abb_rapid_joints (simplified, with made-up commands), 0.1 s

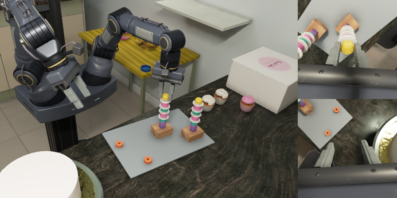R joints -40 23 -58 71 24 74 125, 552 -242 301, 38 29 -88, 61 -79 0, 54. L joints -33 57 -43 38 15 96 123, 608 86 201, -1 0 -100, -90 -44 0, 27. Torso joints 532. Camera 1161 -596 786, -56 60 -57, 70 71 6
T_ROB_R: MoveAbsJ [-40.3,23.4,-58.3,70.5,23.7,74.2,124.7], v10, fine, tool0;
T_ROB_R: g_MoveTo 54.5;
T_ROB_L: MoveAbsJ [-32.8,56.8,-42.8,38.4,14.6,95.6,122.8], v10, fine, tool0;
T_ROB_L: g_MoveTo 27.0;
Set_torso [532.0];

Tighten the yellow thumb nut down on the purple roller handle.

T_ROB_L: MoveAbsJ [-31.8,55.3,-37.9,39.4,10.6,94.5,96.6], v200, fine, tool0;
T_ROB_L: g_MoveTo 0.4;
